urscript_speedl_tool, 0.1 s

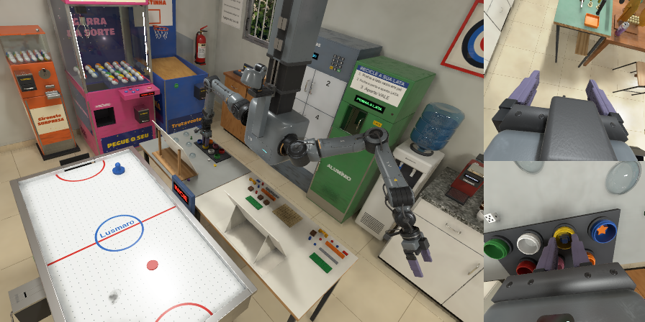R -136 1260 1882, 0 100 0, -66 0 76, 28. L 814 869 611, 48 71 -52, -74 0 -68, 94. Base. Camera 1322, 8 60 80, 99 -13 0

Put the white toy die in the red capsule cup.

speedl(in_tool([0.006, -0.021, -0.006, 0.00, 0.00, 0.00]), a=5) # right
rq_move(170) # right
speedl(in_tool([0.000, 0.000, 0.000, 0.00, 0.00, 0.00]), a=5) # left
rq_move(0) # left
set_base([0.000, 0.000, 0.00])
